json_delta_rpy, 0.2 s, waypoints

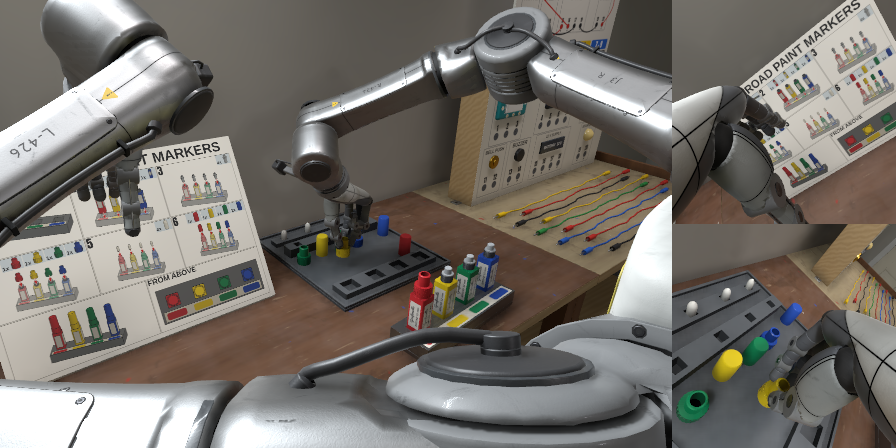R 718 -189 65, 0 0 -100, 24 -97 0, 9, tips 17 39 134, 26 64 135, 6 64 135, -11 44 65. L 635 229 274, 0 0 -100, -100 0 0, 104, tips 9 10 133, 25 -112 135, 7 -113 135, -11 -113 131. Base. Camera 41 371 530, 70 -56 -44, -61 -79 3

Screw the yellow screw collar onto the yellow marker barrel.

{"right": {"position": {"x": -38.9, "y": -1.9, "z": 36.6}, "rotation": {"roll": -0.3, "pitch": 0.0, "yaw": 18.2}, "grip": 0.00, "thumb": {"thumb_x": 1.4, "thumb_y": 13.8, "thumb_z": -4.8}, "index": {"index_x": -1.9, "index_y": -8.7, "index_z": -2.9}, "middle": {"middle_x": -0.1, "middle_y": -7.3, "middle_z": -3.0}, "ring": {"ring_x": 0.0, "ring_y": 1.0, "ring_z": -3.0}}, "left": {"position": {"x": -0.7, "y": 0.1, "z": 0.4}, "rotation": {"roll": 0.1, "pitch": -0.1, "yaw": 0.0}}, "base": {"forward": 0.0, "left": 0.1, "turn_left": 0.0}}
